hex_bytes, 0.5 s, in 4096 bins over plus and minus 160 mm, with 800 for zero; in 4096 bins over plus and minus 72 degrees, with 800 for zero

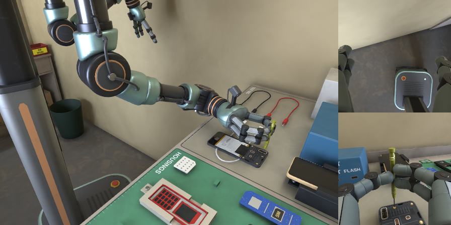R 242 319 433, 61 1 -79, -79 -3 -61, 0, tips 0 -10 130, 12 6 131, -12 6 131. L -105 238 1105, 31 93 20, 55 0 -84, 126, tips 0 75 145, 12 -74 147, -12 -74 147. Base. Camera 398, 0 51 86, 100 0 0

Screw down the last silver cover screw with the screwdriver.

8637DD827ACE8167FDFFF800800800800800800800800800800800800800800800000800800800800800800800800800800800800
